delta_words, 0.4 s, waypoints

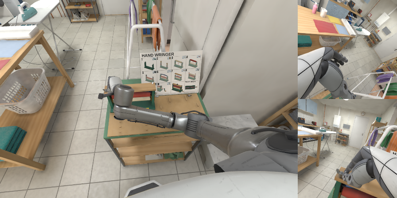R -223 553 498, -46 85 24, -12 -33 94, 0, tips 18 48 132, 17 65 136, 7 48 68, -11 46 60. L -385 111 366, 48 39 78, 86 -37 -34, 104, tips 9 10 133, 25 -112 135, 6 -113 135, -11 -113 131. Base. Head -17 52. Camera 755, 0 79 62, 100 0 0

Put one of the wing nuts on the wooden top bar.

R down 1 tipaway 0 open 10t497485502i499505499m500499507r500497508 L right 0 tipaway 0 B500500500
